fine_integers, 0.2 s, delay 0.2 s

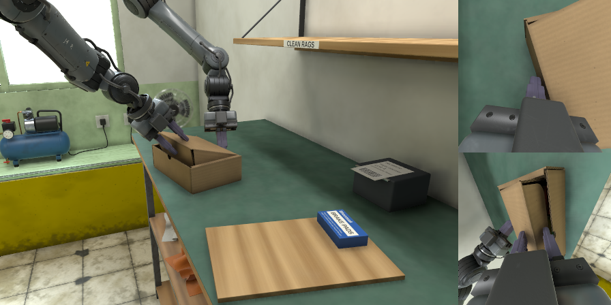R 211 -28 103, 65 0 -76, -76 0 -65, 35. L 355 -23 43, -22 -46 -86, -90 44 -1, 0. Base. Camera -169 -836 378, 53 79 -32, 83 -56 -1
21057,-2839,10277,-18112,18152,-6651,3526,35526,-2291,4315,14040,-22585,3952,0,0,0,0

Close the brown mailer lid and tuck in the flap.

20370,-2920,10402,-19725,19564,-4572,6371,35344,-2302,4300,13955,-22559,3900,0,2,2,0
